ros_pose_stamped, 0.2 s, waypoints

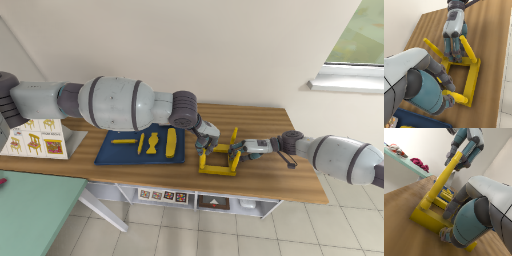R 632 -153 36, 0 57 -82, -1 82 57, 18, tips 21 38 153, 30 77 154, 6 77 154. L 568 6 157, -11 15 -98, -67 72 18, 0, tips 21 -49 152, 33 -74 154, 8 -65 152. Base. Head 6 46. Camera 183 9 685, 69 7 -72, 10 -99 0
right_pose: {position: {x: 0.6320, y: -0.1527, z: 0.0355}, orientation: {x: -0.007, y: 0.955, z: 0.297, w: 0.002}}
right_gripper: {position: 0.0180}
right_thumb: {thumb_x: 0.0214, thumb_y: 0.0385, thumb_z: 0.1530}
right_index: {index_x: 0.0300, index_y: 0.0772, index_z: 0.1543}
right_middle: {middle_x: 0.0057, middle_y: 0.0765, middle_z: 0.1542}
left_pose: {position: {x: 0.5677, y: 0.0059, z: 0.1568}, orientation: {x: 0.364, y: -0.927, z: -0.089, w: 0.022}}
left_gripper: {position: 0.0004}
left_thumb: {thumb_x: 0.0213, thumb_y: -0.0487, thumb_z: 0.1522}
left_index: {index_x: 0.0333, index_y: -0.0742, index_z: 0.1542}
left_middle: {middle_x: 0.0083, middle_y: -0.0647, middle_z: 0.1524}
base: {forward: 0.0000, left: 0.0000, turn_left: 0.000}
head: {pan: 0.105, tilt: 0.803}

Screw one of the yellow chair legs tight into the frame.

right_pose: {position: {x: 0.6312, y: -0.1539, z: 0.0284}, orientation: {x: -0.001, y: 0.956, z: 0.295, w: -0.002}}
right_gripper: {position: 0.0142}
right_thumb: {thumb_x: 0.0211, thumb_y: 0.0386, thumb_z: 0.1534}
right_index: {index_x: 0.0300, index_y: 0.0773, index_z: 0.1552}
right_middle: {middle_x: 0.0057, middle_y: 0.0705, middle_z: 0.1522}
left_pose: {position: {x: 0.5680, y: 0.0062, z: 0.1560}, orientation: {x: 0.192, y: -0.977, z: -0.090, w: 0.016}}
left_gripper: {position: 0.0000}
left_thumb: {thumb_x: 0.0233, thumb_y: -0.0616, thumb_z: 0.1481}
left_index: {index_x: 0.0322, index_y: -0.0657, index_z: 0.1517}
left_middle: {middle_x: 0.0083, middle_y: -0.0631, middle_z: 0.1515}
base: {forward: 0.0000, left: 0.0002, turn_left: 0.000}
